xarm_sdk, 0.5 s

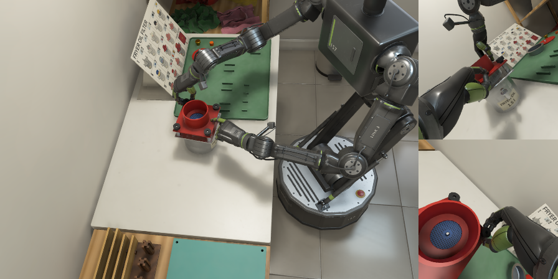R 623 -231 925, -1 1 -100, 93 -36 -1, 19, tips 14 30 124, 24 64 125, 6 63 125, -10 40 62, -21 40 56. L 550 -51 875, 29 -51 -81, -40 70 -58, 0, tips 33 -78 95, 29 -110 121, 5 -40 64, -10 -38 58, -22 -37 55. Base. Camera 823 773 2087, -15 -55 -82, -92 38 -9
right.set_servo_cartesian([622.7, -230.8, 924.6, -179.5, -0.2, 68.9])
right.set_gripper_position(170)
right.move_thumb(13.6, 29.5, 124.0)
right.move_index(23.6, 64.5, 125.2)
right.move_middle(5.8, 63.0, 124.5)
right.move_ring(-10.1, 40.3, 61.5)
right.move_little(-21.2, 40.1, 56.0)
left.set_servo_cartesian([550.2, -50.9, 875.0, -144.3, -0.2, -150.4])
left.set_gripper_position(0)
left.move_thumb(32.7, -78.1, 94.6)
left.move_index(28.6, -109.7, 121.5)
left.move_middle(5.5, -40.0, 63.6)
left.move_ring(-9.8, -38.0, 58.4)
left.move_little(-22.3, -37.4, 54.7)
base.move(0.0, 0.0, 0.0)

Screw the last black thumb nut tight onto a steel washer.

right.set_servo_cartesian([623.9, -229.6, 925.9, -179.5, 0.3, 77.3])
right.set_gripper_position(233)
right.move_thumb(13.5, 26.7, 124.0)
right.move_index(23.8, 69.4, 125.2)
right.move_middle(5.8, 67.0, 124.6)
right.move_ring(-10.2, 40.3, 63.5)
right.move_little(-21.1, 39.8, 57.7)
left.set_servo_cartesian([550.1, -49.2, 870.1, -145.3, -0.1, -150.4])
left.move_thumb(32.7, -78.0, 94.6)
left.move_index(27.8, -101.1, 124.2)
left.move_middle(5.4, -40.0, 63.5)
left.move_ring(-9.8, -38.1, 58.2)
left.move_little(-22.0, -37.6, 55.0)
base.move(0.1, 0.1, 0.0)
